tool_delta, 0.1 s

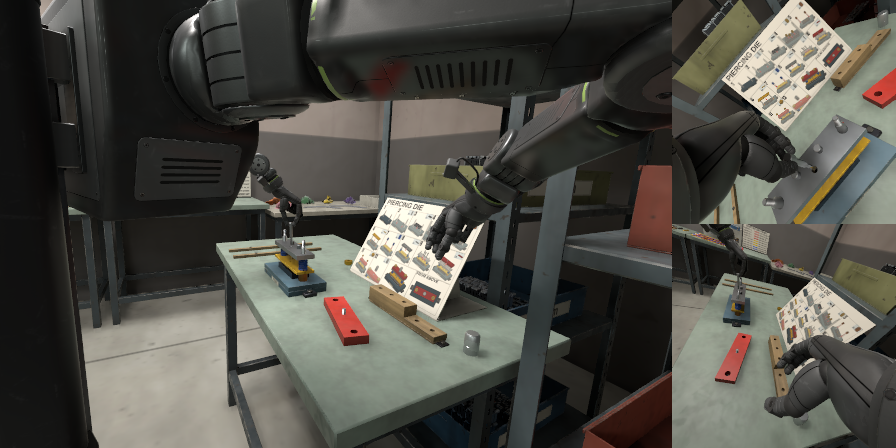R 187 141 565, -37 93 3, 9 0 100, 40, tips 12 13 105, 20 65 106, 5 66 106, -8 34 55, -17 33 50. L -136 179 998, 0 100 0, -96 0 -27, 7, tips 13 -28 105, 20 -48 106, 6 -48 106, -9 -35 48, -18 -34 44. Base. Camera 372, 1 18 98, 100 -4 0

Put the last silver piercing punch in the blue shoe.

R500500500500500500501t500499500l500500500 L501500502500500500493t501491497i499505498m500504498r500500500l500500500 B500500500
